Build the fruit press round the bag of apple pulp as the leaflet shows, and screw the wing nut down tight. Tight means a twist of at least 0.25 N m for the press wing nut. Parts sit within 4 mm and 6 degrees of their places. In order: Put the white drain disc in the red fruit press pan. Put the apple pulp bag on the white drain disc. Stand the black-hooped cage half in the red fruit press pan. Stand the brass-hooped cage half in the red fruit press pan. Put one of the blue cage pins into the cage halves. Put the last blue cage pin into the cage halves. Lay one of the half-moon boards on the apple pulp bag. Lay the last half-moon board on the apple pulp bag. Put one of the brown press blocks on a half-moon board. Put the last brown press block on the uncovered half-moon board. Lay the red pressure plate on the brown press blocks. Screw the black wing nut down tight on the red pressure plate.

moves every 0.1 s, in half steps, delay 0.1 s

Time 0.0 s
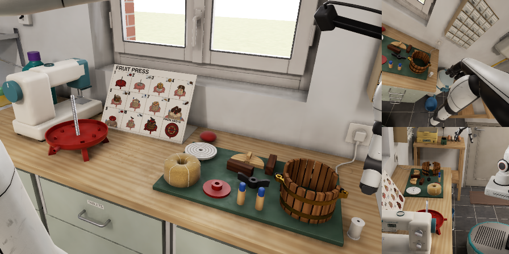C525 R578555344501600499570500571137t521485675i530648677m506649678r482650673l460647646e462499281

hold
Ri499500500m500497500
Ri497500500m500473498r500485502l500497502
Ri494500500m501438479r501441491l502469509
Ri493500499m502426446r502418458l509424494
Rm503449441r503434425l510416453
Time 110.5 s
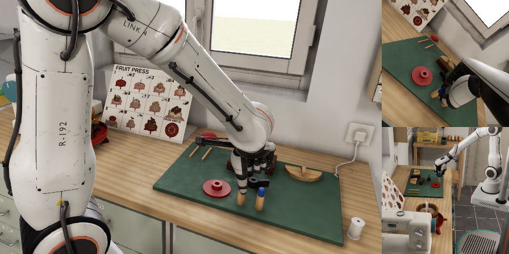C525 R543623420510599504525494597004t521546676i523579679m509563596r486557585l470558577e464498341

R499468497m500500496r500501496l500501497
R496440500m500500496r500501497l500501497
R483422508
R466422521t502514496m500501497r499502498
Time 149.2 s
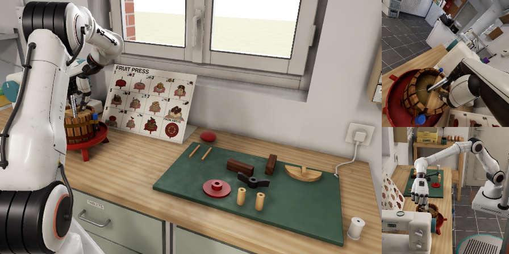C525 R394601511494599512404491528003t521549676i523580678m510564589r485561580l469560572e434518399

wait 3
R499498497t502513496i502488496
Rt500501500i500499500
R499496497t500499500i500501500
Rt500499500i500501500
R499494497t500499499i500502499
R501486498t500498500i499502500
R502460497t500493500i498510500m500497504r500497504l501498505
R510440495500502500500i499509500m500499505r501496505l500498504
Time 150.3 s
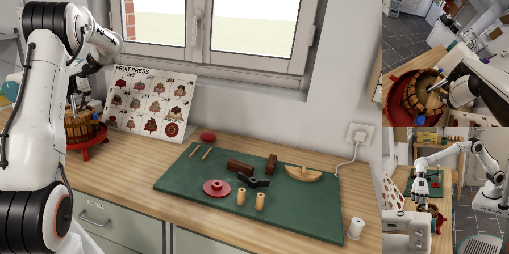C525 R394599511494599512404491528006t521546676i522583678m510564589r485561580l469560572e434517398

R542446486498518499500t500497500m499499510r500498509l501497508
R578466478497536501500m499500507r500499507l500499505
R598490472496544502500r500500506l500500504
R604506471496546502500m500499505l501499504
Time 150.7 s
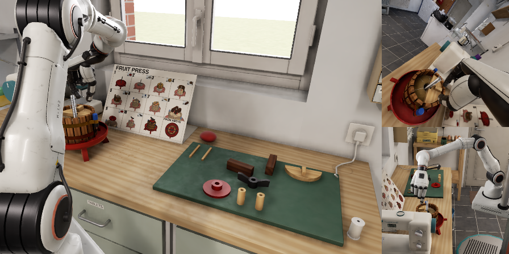C525 R406590508496599511411491545014t521542676i522592678m509562599r486557590l469557580e438510387

R606514470496546502500m500499505r500500503l501499504
R606514470496546502500m500500503l501500502
R606514470496546500500m500501503l501500501
R606514470496548500500r500500501
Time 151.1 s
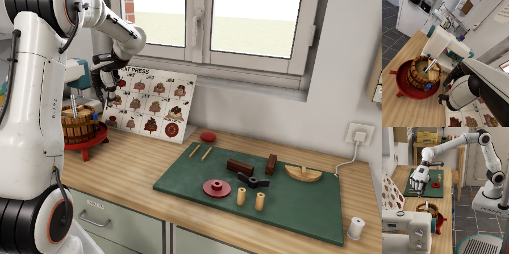C525 R429593502496599509433490573014t521542676i522592678m509561604r486557593l470556584e441504376

R606512470497546501500
R608512471497546501500
R606514470497546501500
R606514470497546501500t501500500
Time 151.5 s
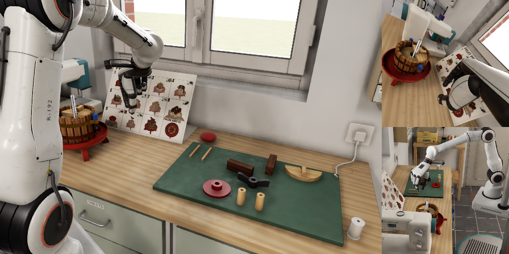C525 R453596496496600508463491592014t521542676i522592678m509562606r486557594l470556585e444502368

R609514469497548501500t501504499i500496499m500500498r500500498l500500498
R608514471499548502500t501500500i500499500m499500500r500500499l500500499
R605514472499546502500t500503500i500497500m500500498r500500498l500500499
R606514470499546502500t500505499i500495499m500500495r500500496l501500496
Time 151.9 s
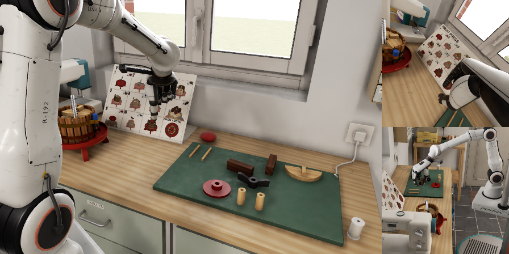C525 R476600490496600509499491600012t522543676i522590677m509562605r486557593l470556583e445501364

R607514468500546500500t500497501i500502501m500500501r500500501l500500501
R607514468500546500500i499504501
R606514470500546500500
R608514471500548500500
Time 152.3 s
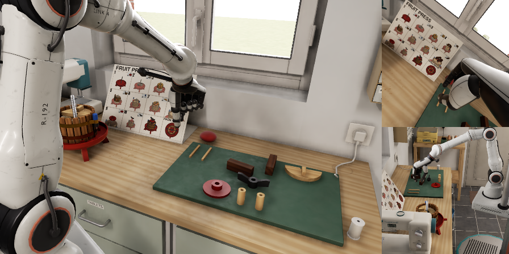C525 R499603484495599510534492594014t522542677i522591678m509561605r486557593l470555584e448501363

R605514472500548500500
R606514470500548500500
R606514470500546500500
R609514469500546500500i500501500
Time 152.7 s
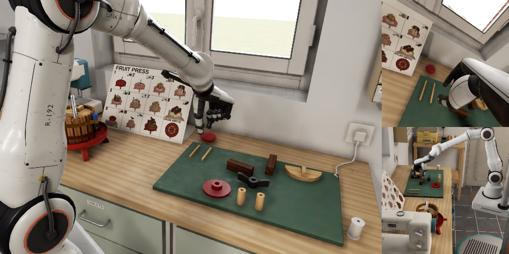C525 R522606478496599512565493576015t522541677i521592678m509562605r486557593l470556584e453502366

R609514469501548498500
R607514468501548498500
R606514470503548499500
R608514471504548498500
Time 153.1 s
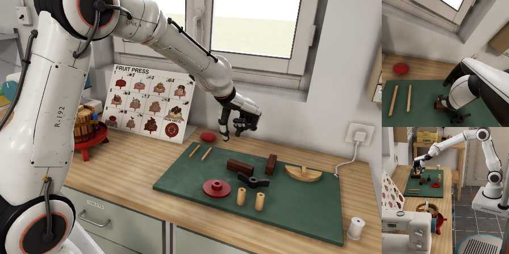C525 R546610471498599515587494549016t521541677i522593678m509562605r486557593l470556584e460506371

R609514469502548497500
R606512470502548497500
R605512472502548497500
R605514472502548497500t500499500
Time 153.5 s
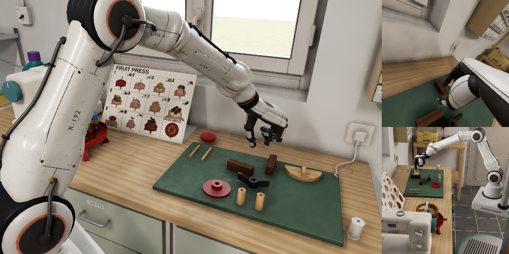C525 R570613465503598518599494514016t521541677i522593678m509562605r486557593l470556584e470513377

R604514471502548497500
R602514472502546497500
R590512476500540496500
R568510482500532496500
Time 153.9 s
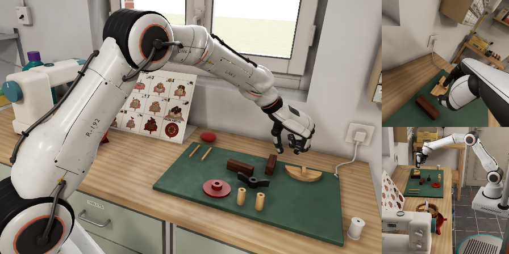C525 R592616459509598518598495480016t521540677i522593678m509562605r486557593l470556584e482523384

R548506488500524496500
R529504492500514496500
R514500497499508497500
R504498498
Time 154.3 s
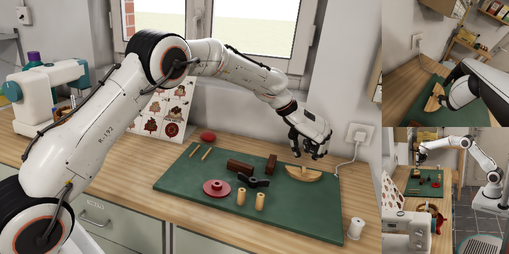C525 R602618456513598517593494465017t521540677i522593678m509562605r486557593l470556584e486529387

hold
hold
hold
hold
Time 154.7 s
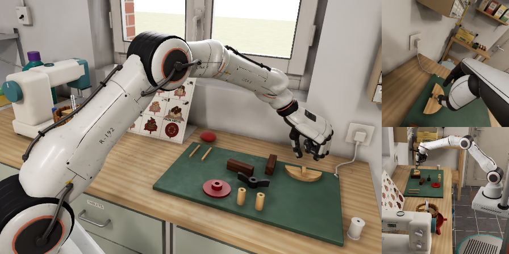C525 R602618456514598517593493464017t521540677i522593678m509562605r486557593l470556584e486529387

R498500499
hold
hold
R498498499
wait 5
R498518496
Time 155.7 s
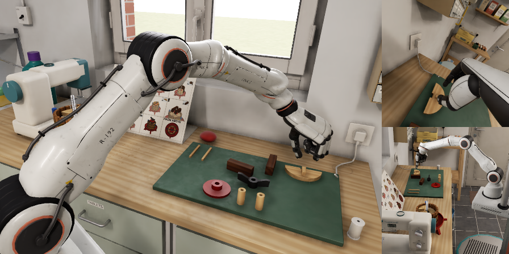C525 R602618457514598517593493464017t521540677i522593678m509562605r486557593l470556584e486529387

R496536495500498500500
R497542493
R499534494
R498528496
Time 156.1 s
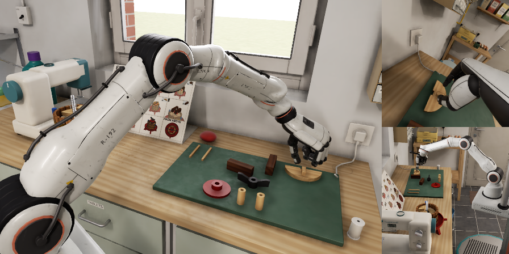C525 R602625456513598517593493465017t521540677i522593678m509562605r486557593l470556584e487531388

R497524498t500504500i500496500
R498516499t500506500i500494500
Ri500494500
Rt500505500i501494500
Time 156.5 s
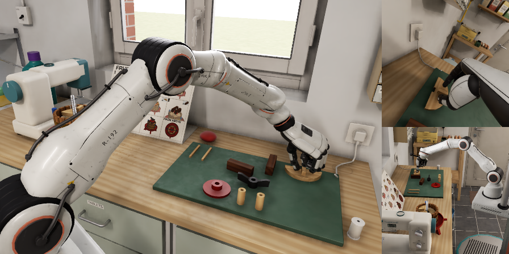C525 R602630456513598517593493465010t521544677i522588678m509562605r486557593l470556584e488532389

Rt500505500i501494500
Rt500505500i501494500
Rt500505500i501494500
Rt500504498i500495498
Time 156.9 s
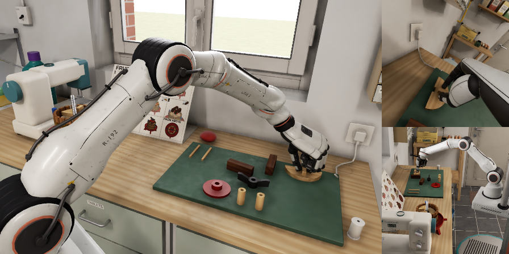C525 R602630456514598517593493465002t522549677i523582679m509562605r486557593l470556584e488532389

Rt501514495i502485494m500500497r500500497l501500497
Rt502524491i504476490m500499495r500500496l501501496
Rt503527490i505474489m500500495r500500496
Rm500500495r500500496l501501496
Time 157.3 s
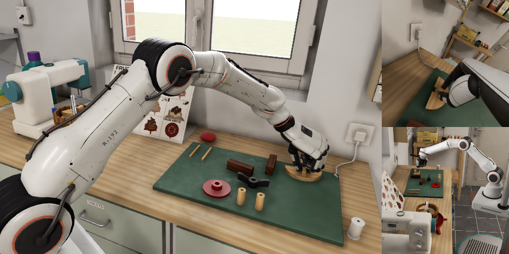C525 R602630456514598517593493465000t521551676i523580678m509561602r486557590l470556581e488532389

Rm500500496r500500496
R498492499m500500496r500501496l500501497
R496468500m500500496r499501496l500501497
R488442500m500500496r499501496l500501497
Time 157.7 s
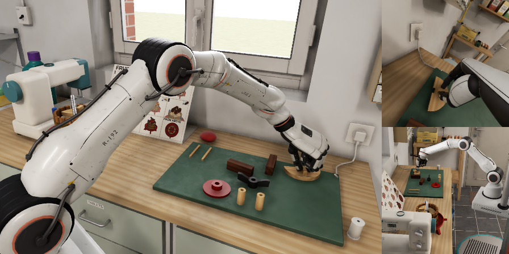C525 R602629456513598517593493465000t521551676i526580678m509562596r486558585l470558577e487531388

R459434505t504525491m500500496r500501496l500501497
R426446508m500501496l500501497
R405462511500498500500t505526491r500502498
R395474512m500502498
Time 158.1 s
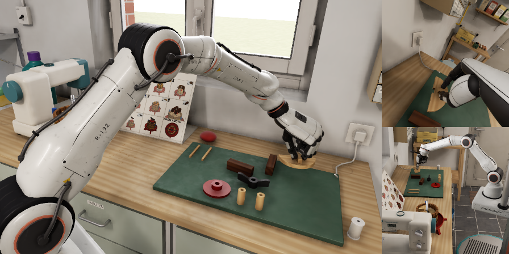C525 R591617458514597518593493465000t521551676i526580678m509562590r486559581l469559573e478521385

R390480514499498502500
R393482513r499502499
R393482513
R393482513498498503500
